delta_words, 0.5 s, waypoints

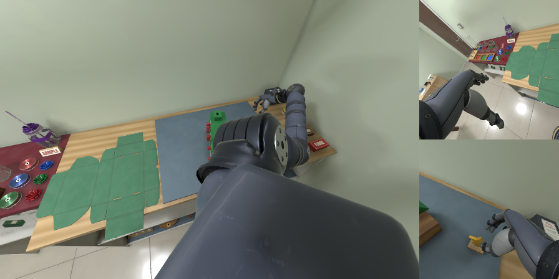R 279 547 633, -33 94 -10, -30 -1 95, 30, tips 15 24 125, 23 69 125, 6 69 125, -10 40 66, -21 39 60. L -447 287 -76, 0 100 0, 92 0 -40, 96, tips 15 12 123, 21 -106 124, 4 -106 125, -13 -107 122, -28 -104 102. Base. Head -66 52. Camera 684, 0 79 61, 100 0 0

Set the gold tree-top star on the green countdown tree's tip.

R left 11 down 59 near 3 tipaway 0 open 1t500499500i500501500m500501500r499500500l500500500 L right 0 B500500500
